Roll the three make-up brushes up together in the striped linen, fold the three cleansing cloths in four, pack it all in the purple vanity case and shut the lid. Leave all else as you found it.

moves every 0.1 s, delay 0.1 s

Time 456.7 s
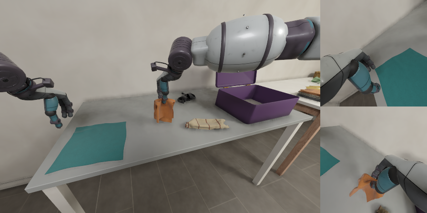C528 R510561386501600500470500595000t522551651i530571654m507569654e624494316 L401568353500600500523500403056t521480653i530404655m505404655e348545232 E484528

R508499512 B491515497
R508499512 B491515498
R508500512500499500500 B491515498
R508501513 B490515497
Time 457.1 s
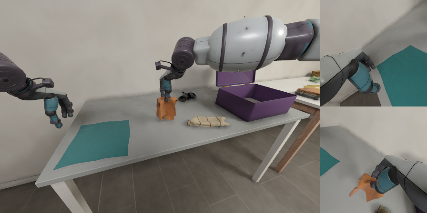C528 R513561391500600500470500595000t522551651i530571654m507569654e625495315 L401568353500600500523500403056t521480653i530404655m505404655e348545232 E484528

R508500513 B490515497
R508500513 B491515497
R508499513 B491516497
R508500514500499500500 B491516497
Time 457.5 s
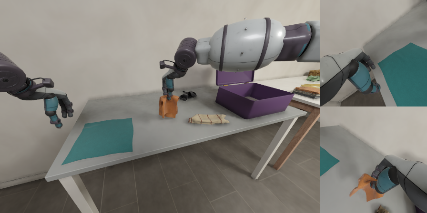C528 R517561397501600500469500595000t522551651i530571654m507569654e625496316 L401568353500600500523500403056t521480653i530404655m505404655e348545232 E484528

R508500513 B491515498
R508500512 B491515498
R509500513 B490515498
R508500513 B490515497
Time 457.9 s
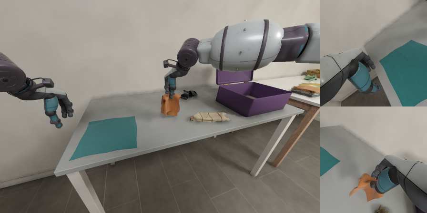C528 R520561402501600500468501595000t522551651i530571654m507569654e626497316 L401568353500600500523500403056t521480653i530404655m505404655e348545232 E484528

R507499512501499500500 B491515497
R507499512 B492514497
R508500513e501506502 B492514498
R508501513 B491514498
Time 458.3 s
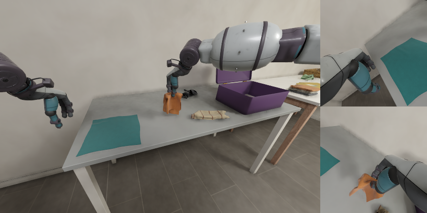C528 R523561408501600500467500594000t522551651i530571654m507569654e626498316 L401568353500600500523500403056t521480653i530404655m505404655e348545232 E484528

R508501511 B491514498
R507499511500499500500 B492513498
R506499511 B493513498
R506501511 B493512498
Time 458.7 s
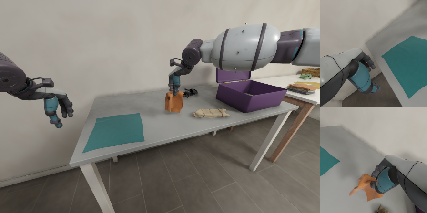C528 R526561413501600500466500594000t522551651i530571654m507569654e626500317 L401568353500600500523500403056t521480653i530404655m505404655e348545232 E484528

R506501511 B493512497
R506500510 B493512498
R506500509 B493511498
R505500508 B493510498
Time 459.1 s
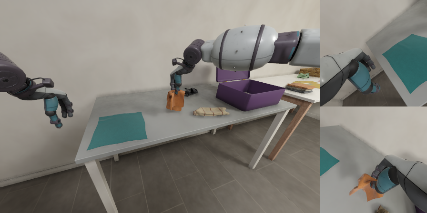C528 R529561417501600500466500594000t522551651i530571654m507569654e625500318 L401568353500600500523500403056t521480653i530404655m505404655e348545232 E484528

R506500509 B494510498
R505500508500499500500 B494510499
R504500508 B495509499
R503500507 B495508499
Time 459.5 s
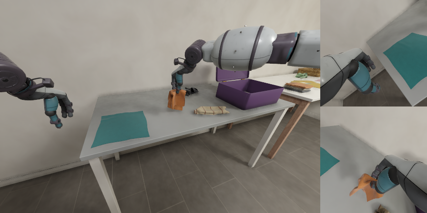C528 R531561421501600500465500594000t522551651i530571654m507569654e624501318 L401568353500600500523500403056t521480653i530404655m505404655e348545232 E484528

R504500507 B495507498
R504500506 B495507498
R504499505 B496506499
R502500505 B497506499
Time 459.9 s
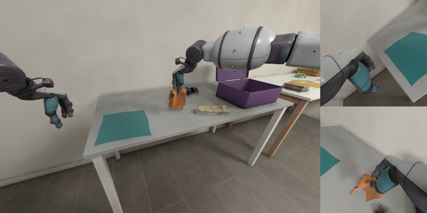C528 R532561424501600500465500594000t522551651i530571654m507569654e624502319 L401568353500600500523500403056t521480653i530404655m505404655e348545232 E484528

R502501505 B497505499
R502501504 B498504499
R502500503 B498503500
R502499502 B498503500
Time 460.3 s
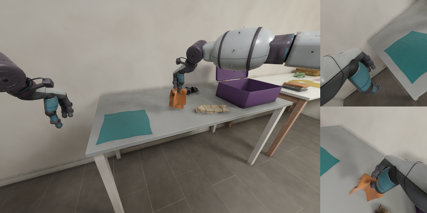C528 R534561426501600500465500594000t522551651i530571654m507569654e624502319 L401568353500600500523500403056t521480653i530404655m505404655e349545232 E484528

R501500501
R500500501 B499502500
hold
hold
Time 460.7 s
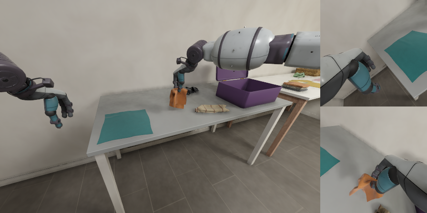C528 R534561427501600500465500594000t522551651i530571654m507569654e623502320 L401568353500600500523500403056t521480653i530404655m505404655e348545232 E484528

hold
hold
hold
hold
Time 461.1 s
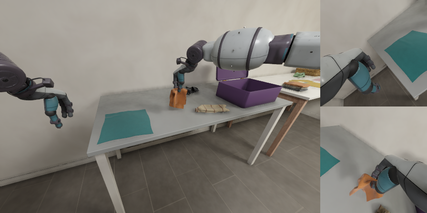C528 R534561427501600500465500594000t522551651i530571654m507569654e623502320 L401568353500600500523500403056t521480653i530404655m505404655e348545232 E484528

hold
hold
hold
hold
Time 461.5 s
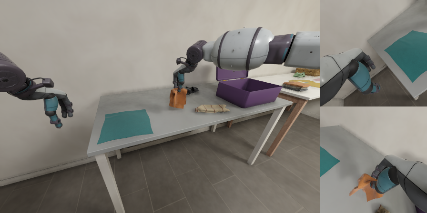C528 R534561427501600500465500594000t522551651i530571654m507569654e623502320 L401568353500600500523500403056t521480653i530404655m505404655e348545232 E484528

hold
hold
R500503498502500501500
R500506496505500502500
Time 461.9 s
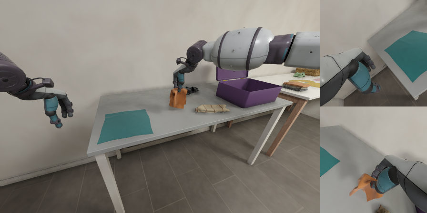C528 R534561427501600500465500594000t522551651i530571654m507569654e623502320 L401568353500600500523500403056t521480653i530404655m505404655e348545232 E484528

R501510493508500503500
R502512491510500504500
R502513489511500504500
R502512488511500504500
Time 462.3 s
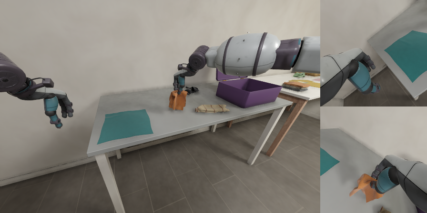C528 R534565424497599510465489593000t522551651i530571654m507569654e630504316 L401568353500600500523500403056t521480653i530404655m505404655e348545232 E484528

R503512487510500504500
R504513487509500504500
R506513486509500504500
R507513484509500504500
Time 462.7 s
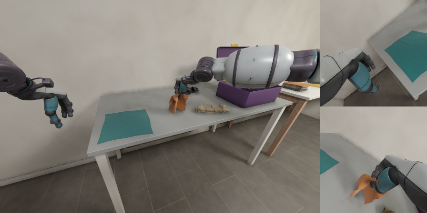C528 R535570420491596525466473590000t522551651i530571654m507569654e639510311 L401568353500600500523500403056t521480653i530404655m505404655e348545232 E484528

R507511483509500504500
R507511483509500503500
R507512484508500503500
R507511484508500503500
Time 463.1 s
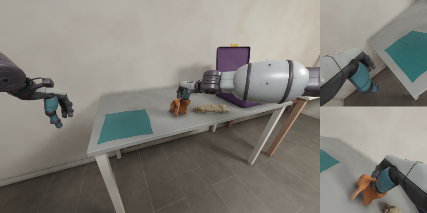C528 R538574414486591538468460586000t522551651i530571654m507569654e648518305 L401568353500600500523500403056t521480653i530404655m505404655e348545232 E484528

R506510484507500502500
R506510484505500502500
R507509485504500502500
R507510485504500502500
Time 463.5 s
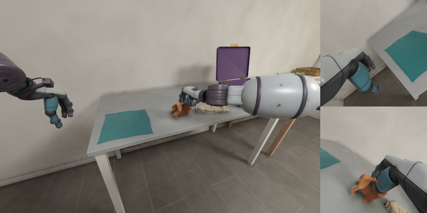C528 R540578407483587547470450581000t522551651i530571654m507569654e654525299 L401568353500600500523500403056t521480653i530404655m505404655e348545232 E484528

R507509484504500501500
R507509484503500501500
R507508486503499501500
R506507488503499501500
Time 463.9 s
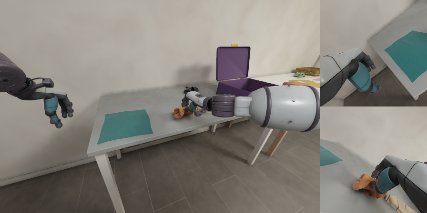C528 R543582401481583552471445578000t522551651i530571654m507569654e659530294 L401568353500600500523500403056t521480653i530404655m505404655e348545232 E484528

R504505490503500501500
R503503492
hold
R500501499
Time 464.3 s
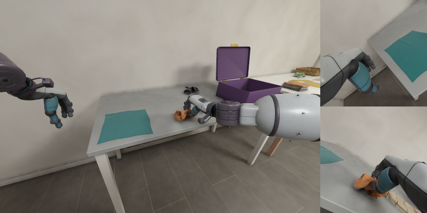C528 R545584396480581555472441576000t522551651i530571654m507569654e662533290 L401568353500600500523500403056t521480653i530404655m505404655e348545232 E484528

hold
hold
hold
R502500496499500500500
R503501491497500499500
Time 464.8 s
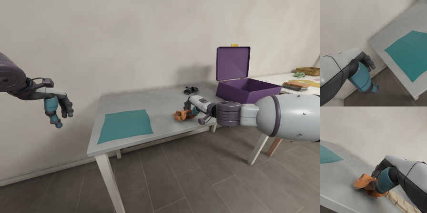C528 R545584396480581555472442576000t522551651i530571654m507569654e663533290 L401568353500600500523500403056t521480653i530404655m505404655e348545232 E484528

R504502487495500499500
R505503485494500498500
R506504485493500498500
R505504485493500498500
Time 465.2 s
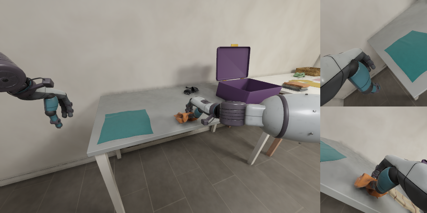C528 R547586390482585549470448580000t522551651i530571654m507569654e664533287 L401568353500600500523500403056t521480653i530404655m505404655e348545232 E484528

R505504486493500497500
R505504487492500497500
R505504487491500497500e503500496
R505504488490500497500e502500497
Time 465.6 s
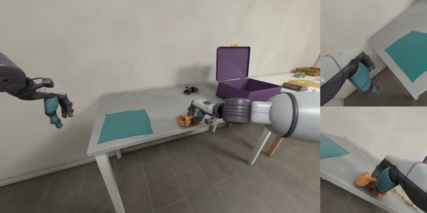C528 R550588384485591539469458585000t522551651i530571654m507569654e666533284 L401568353500600500523500403056t521480653i530404655m505404655e348545232 E484528

R504505488489500496500e500498500
R504504489489500496500
R503505490489499496500
R503505492489500496500
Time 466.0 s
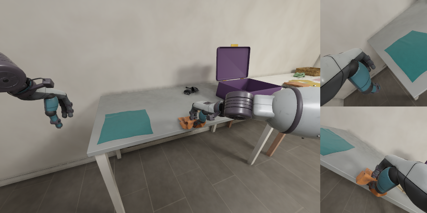C528 R552590378490596525467473590000t522551651i530571654m507569654e666532283 L401568353500600500523500403056t521480653i530404655m505404655e348545232 E484528

R502506494489500496500
R501506496489500496500
R501507497490500496500t502520492
R500507498491500496500
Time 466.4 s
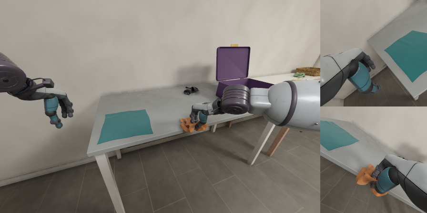C528 R553593375496599509465490593000t522551651i530571654m507569654e665530286 L401568353500600500523500403056t521480653i530404655m505404655e348545232 E484528

R500506499493500497500
R500504500495500498500
hold
hold
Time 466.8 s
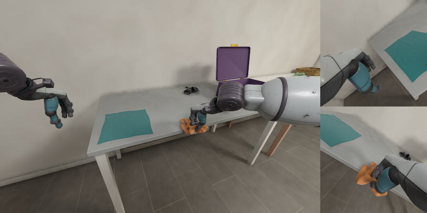C528 R553595374499600500465499594000t522551651i530571654m507569654e662527290 L401568353500600500523500403056t521480653i530404655m505404655e348545232 E484528

hold
R499494501
R499486502
R498478504
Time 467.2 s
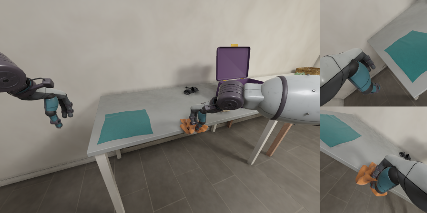C528 R553593374499600500465499594000t522551651i530571654m507569654e662527290 L401568353500600500523500403056t521480653i530404655m505404655e348545232 E484528

R498473506
R497471508
R497472509499500499500
R496474510e494491507
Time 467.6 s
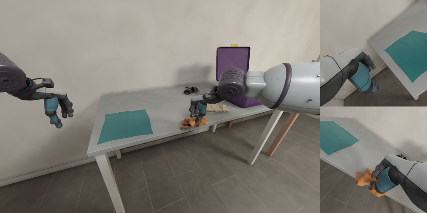C528 R552582377500600500465499594000t522551651i530571654m507569654e660523291 L401568353500600500523500403056t521480653i530404655m505404655e348545232 E484528

R495475511
R495475513
R495475514
R495478515
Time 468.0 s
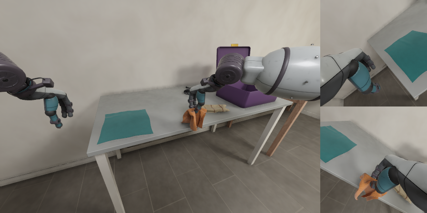C528 R550571382500600500465500594000t522551651i530571654m507569654e657518294 L401568353500600500523500403056t521480653i530404655m505404655e348545232 E484528

R495482514
R496487512
R497490509
hold
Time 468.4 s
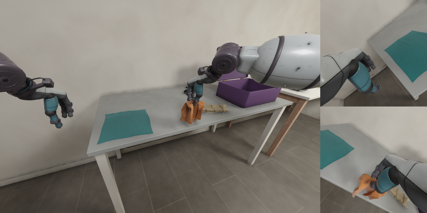C528 R548564388500600499465501594000t522551651i530571654m507569654e653514298 L401568353500600500523500403056t521480653i530404655m505404655e348545232 E484528

R500498501
hold
hold
hold
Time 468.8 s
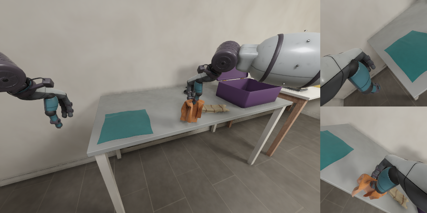C528 R548563388500600500465500594000t522551651i530571654m507569654e652513298 L401568353500600500523500403056t521480653i530404655m505404655e348545232 E484528

hold
hold
hold
hold
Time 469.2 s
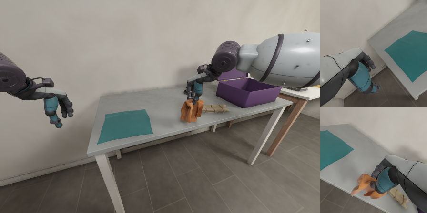C528 R548563388500600500465500594000t522551651i530571654m507569654e653513298 L401568353500600500523500403056t521480653i530404655m505404655e348545232 E484528

hold
hold
hold
hold
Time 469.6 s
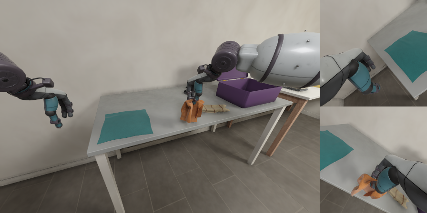C528 R548563388500600500465500594000t522551651i530571654m507569654e653513298 L401568353500600500523500403056t521480653i530404655m505404655e348545232 E484528

hold
hold
hold
hold
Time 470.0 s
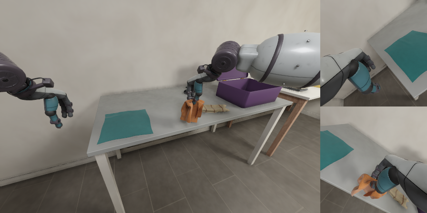C528 R548563388500600500465500594000t522551651i530571654m507569654e653513298 L401568353500600500523500403056t521480653i530404655m505404655e348545232 E484528

hold
hold
hold
hold
